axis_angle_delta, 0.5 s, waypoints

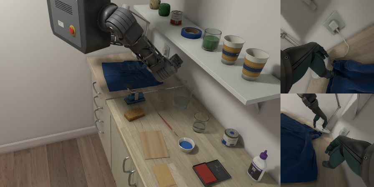R 583 -75 67, 4 25 -97, 60 77 23, 30, tips 15 24 124, 21 69 125, 4 70 125, -12 70 122. L 640 198 67, 26 16 -95, -97 4 -26, 58, tips 15 -10 125, 21 -83 125, 4 -83 125, -13 -83 122. Base. Camera -646 -1049 958, 59 57 -57, 72 -69 6

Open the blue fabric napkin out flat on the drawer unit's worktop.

right position: 0.0 0.0 0.0; gripper: 3.1; thumb: 0.0 0.0 0.0; index: 0.0 0.0 0.0; middle: 0.0 0.1 0.0; ring: 0.0 0.0 0.0
left position: 0.2 1.0 1.2; rotation: 0.30 -0.55 0.78 7.9; gripper: 5.8; thumb: 0.0 0.0 0.0; index: 0.0 0.0 0.0; middle: 0.0 0.1 0.0; ring: 0.0 0.0 0.0
